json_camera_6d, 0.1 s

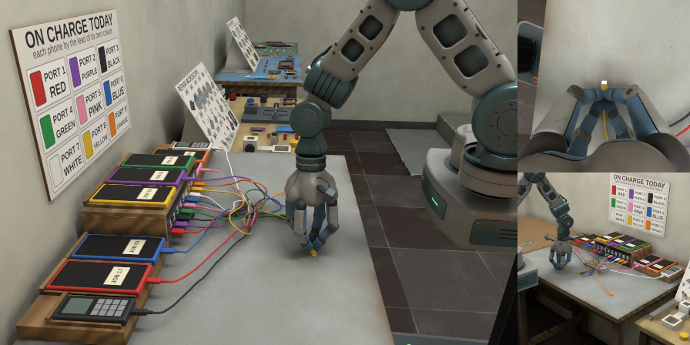R 109 143 895, 3 96 29, -85 -13 51, 2, tips 0 -13 158, 14 0 158, 0 8 157, -8 0 157. Base. Camera 530, 0 -91 -42
{"arm": {"position": [0.109, 0.143, 0.895], "rotation": [-0.522, 0.266, -0.811, -0.853, -0.126, 0.507], "gripper": 0.002, "thumb": [0.000, -0.013, 0.158], "index": [0.014, 0.000, 0.158], "middle": [0.000, 0.008, 0.157], "ring": [-0.008, 0.000, 0.157]}, "base": [0.000, 0.000, 0.000]}

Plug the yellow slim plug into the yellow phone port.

{"arm": {"position": [0.109, 0.143, 0.895], "rotation": [-0.522, 0.268, -0.810, -0.852, -0.128, 0.507], "gripper": 0.000, "thumb": [0.000, 0.015, 0.140], "index": [-0.025, 0.000, 0.128], "middle": [0.000, -0.026, 0.129], "ring": [0.026, 0.000, 0.129]}, "base": [0.000, 0.000, 0.000]}
